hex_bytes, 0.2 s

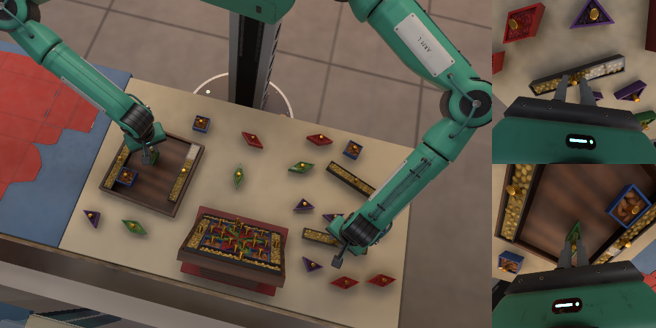R -244 1087 428, 0 100 0, -92 0 -40, 11. L 335 1095 147, 0 100 0, -73 0 68, 24. Base. Camera 1139, 5 94 33, 100 -5 0

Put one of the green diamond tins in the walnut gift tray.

7FF7FE817800800800FFF800800800800800800C7B800800800
